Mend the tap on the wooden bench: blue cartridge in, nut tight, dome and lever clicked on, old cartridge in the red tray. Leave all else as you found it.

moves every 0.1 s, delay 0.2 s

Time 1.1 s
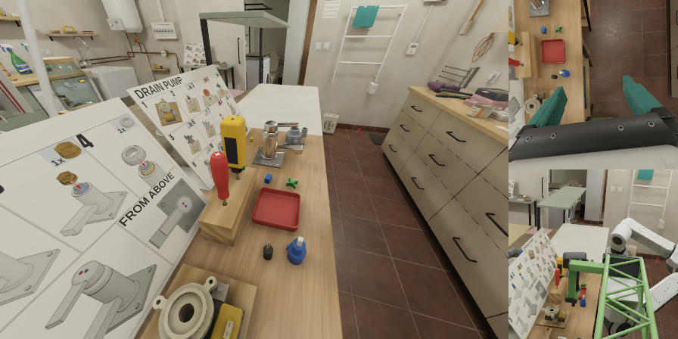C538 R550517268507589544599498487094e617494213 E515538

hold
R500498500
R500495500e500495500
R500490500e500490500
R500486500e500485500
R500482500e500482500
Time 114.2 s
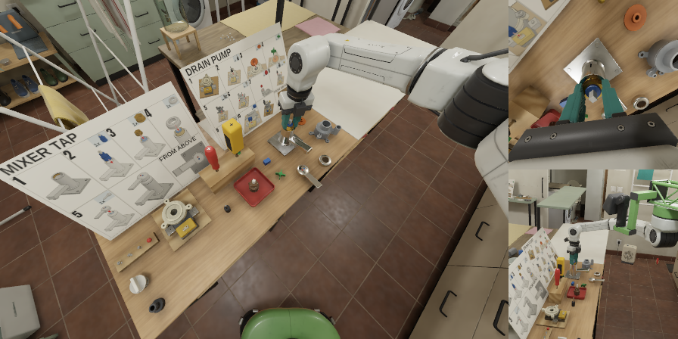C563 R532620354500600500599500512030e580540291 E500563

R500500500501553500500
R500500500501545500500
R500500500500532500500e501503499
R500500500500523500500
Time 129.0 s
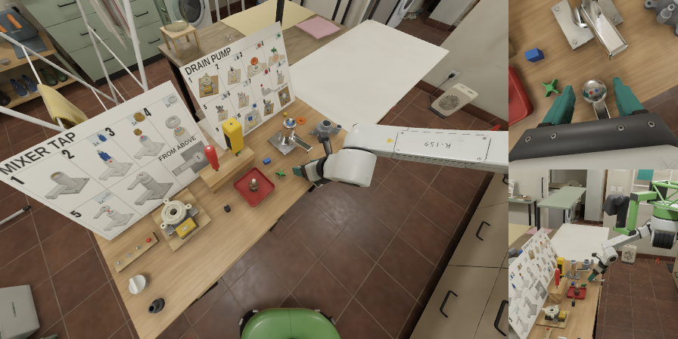C563 R544637320481586547592499539064e619543262 E500563

R500505500
hold
hold
R500500500500500500460
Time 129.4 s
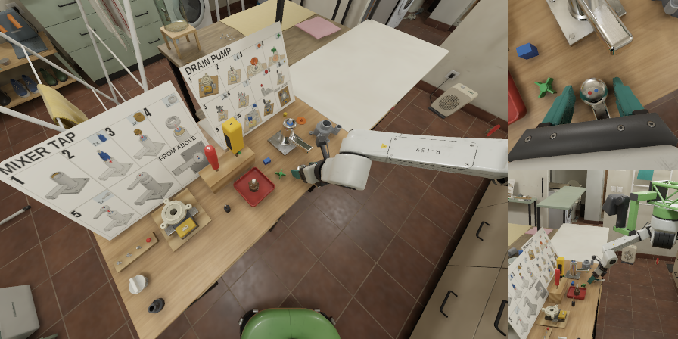C563 R544641320481586547592499539064e619546262 E500563

R500500500500500500460
R500500500500500500460
hold
R500499500500500500460
R500499500500500500460
R500499500500500500490
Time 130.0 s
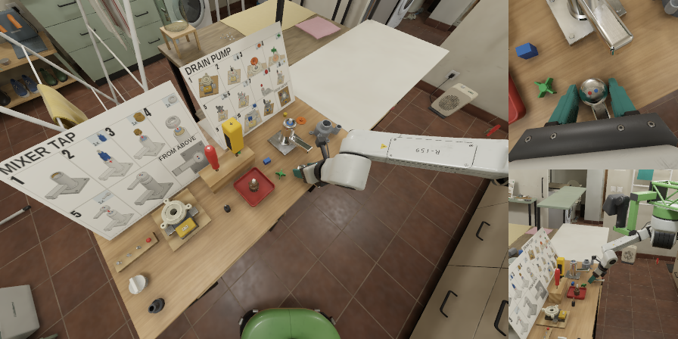C563 R544641320481586547592499539046e619546262 E500563

R500500500500500500490
R500498500500500500490
R500493499
R500485500
R500474502e503478503
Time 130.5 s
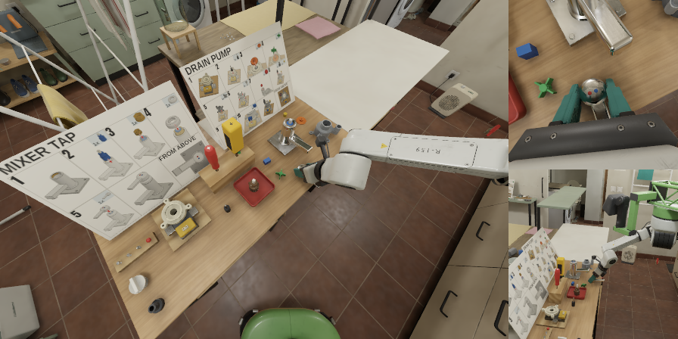C563 R544641320481586547592499539043e619546262 E500563

R498464504500499500500e503468505
R496457509500498500500e499462508
R494454515500497500500
R491456523
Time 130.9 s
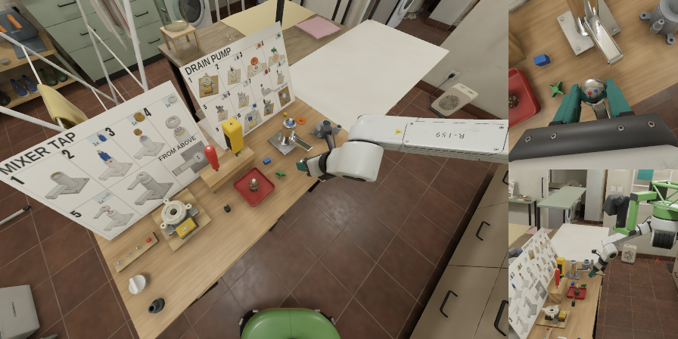C563 R544628321480586547592499540043e620537263 E500563

R488461530500498501500
R486469537500497501500
R485476542500497500500
R483485545500497500500
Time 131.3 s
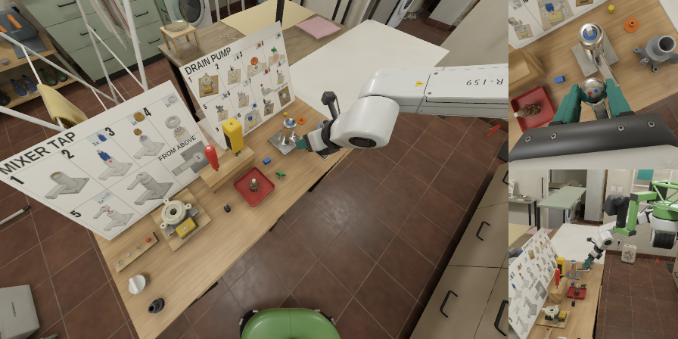C563 R539611332478586546590500543043e617522268 E500563

R484494544500496500500
R488504535501496500500
R491509523501497500500
R496507511
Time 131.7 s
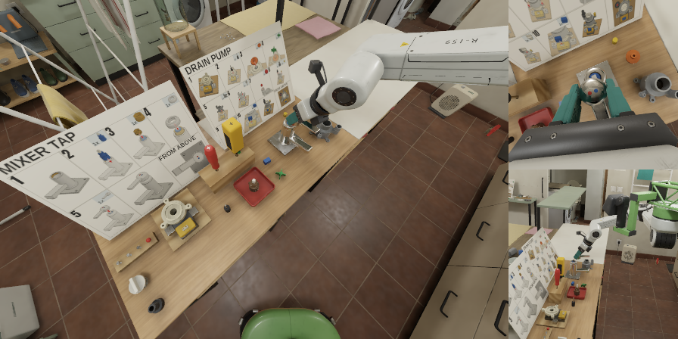C563 R533606351476586544588500548043e607521277 E500563

hold
hold
hold
R500500500
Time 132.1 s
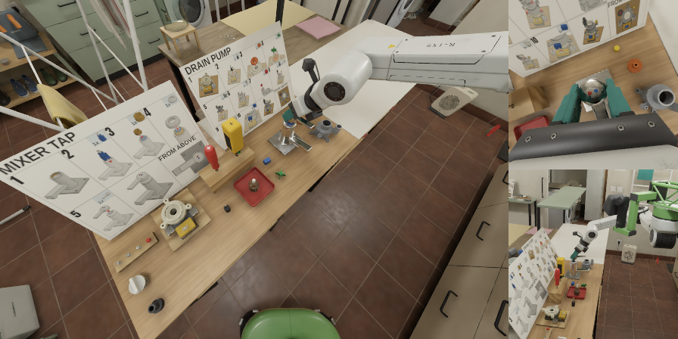C563 R531608355475586545587500549043e603525280 E500563

R500502500
R499504499500499500500
R499505499
R500505500
R500505500
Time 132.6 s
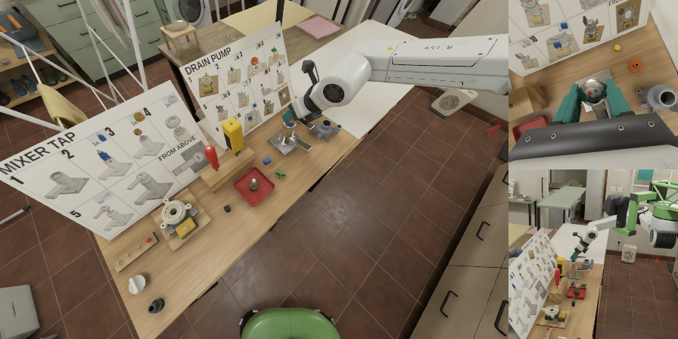C563 R531609355475586544587500550043e603526280 E500563

R500507500
R500506500
R500505500
R500504500
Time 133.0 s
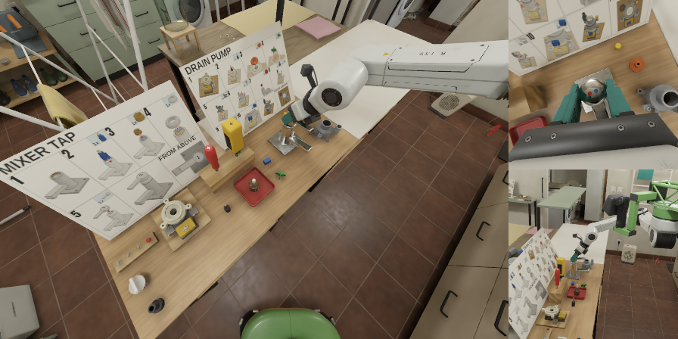C563 R531612355475586544587500550043e603527280 E500563

R500506500
R500509500
R500510499
R500509499
R500505500
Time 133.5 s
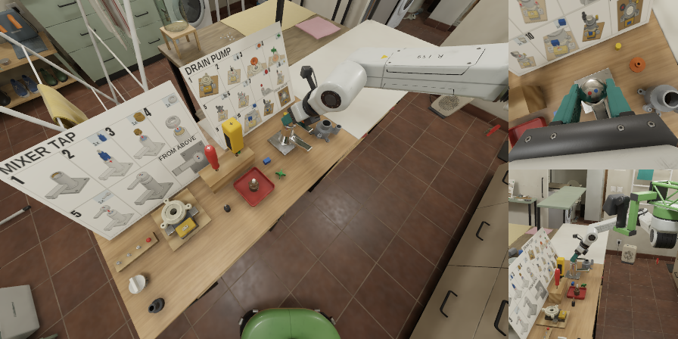C563 R531613355474586545587500550043e603528280 E500563

R500503500
R500501500
R500499500
R500497500
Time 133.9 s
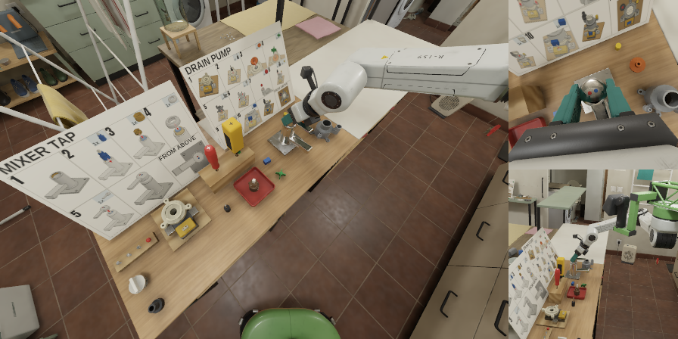C563 R531613355474586545587499550043e603528280 E500563

hold
hold
R500499500
hold
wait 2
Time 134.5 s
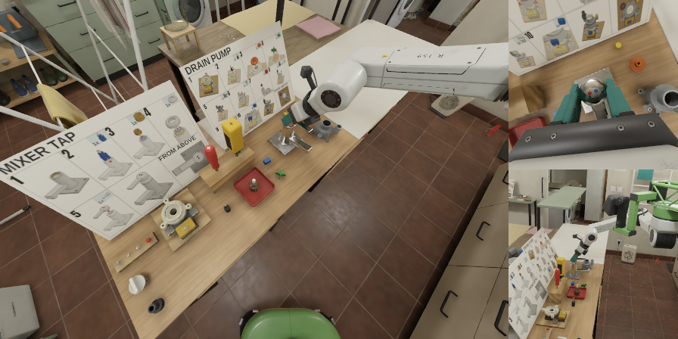C563 R531613355475586544587500550043e603528280 E500563

hold
hold
hold
hold
R500500500500500500527
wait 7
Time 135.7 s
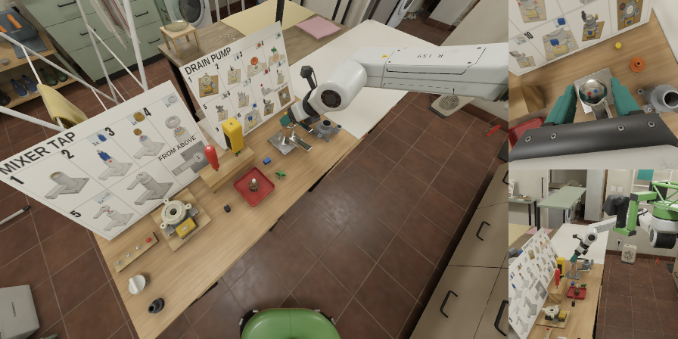C563 R531613355475586544587499550062e603528280 E500563

R500497499
R500488499
R500479500
R501471499
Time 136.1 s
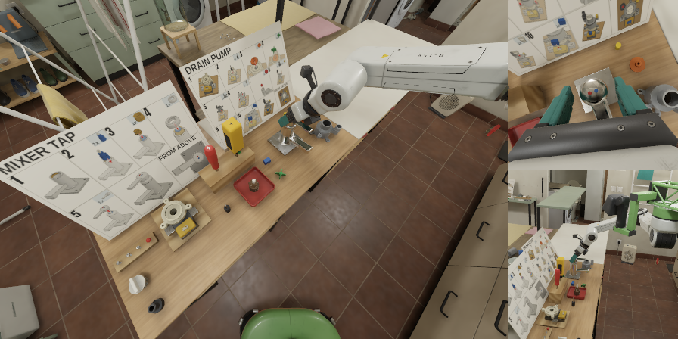C563 R531612355475586544587500550070e603528280 E500563

R502466497
R503462494
R505464491
R506472488
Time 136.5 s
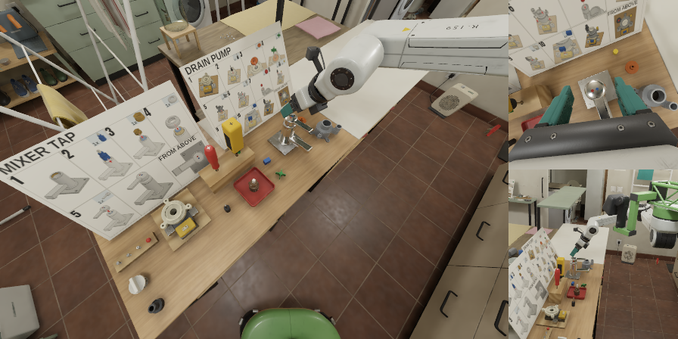C563 R532599354475586544587499550070e605521278 E500563

R507483489
R504492493
hold
hold
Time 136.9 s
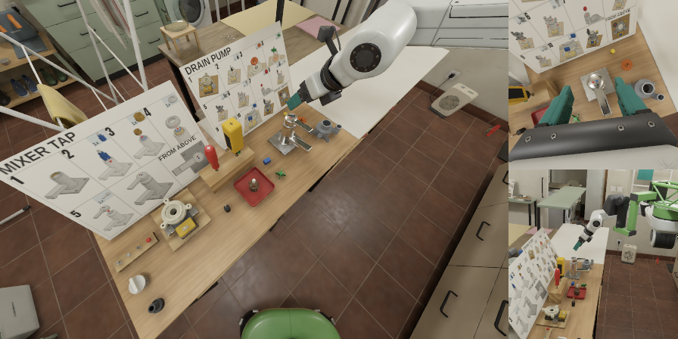C563 R534589350475586544587499550070e609513274 E500563

hold
hold
hold
hold
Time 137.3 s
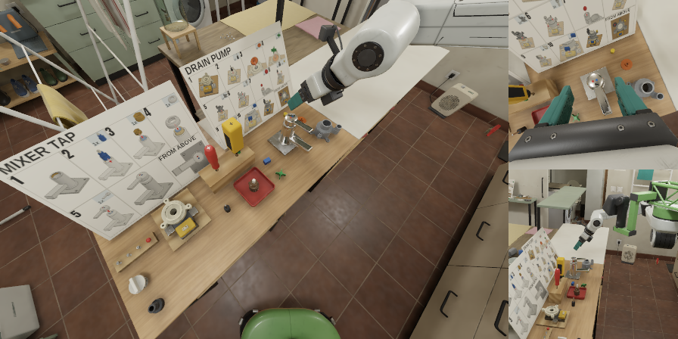C563 R534588349475586544587500550070e609512273 E500563

hold
hold
hold
hold
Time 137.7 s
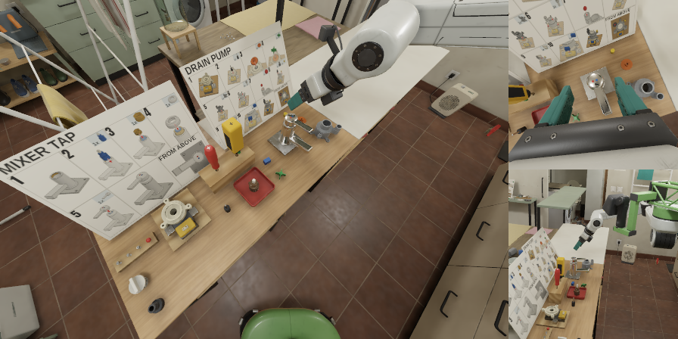C563 R534588349475586544587500550070e609512273 E500563

done
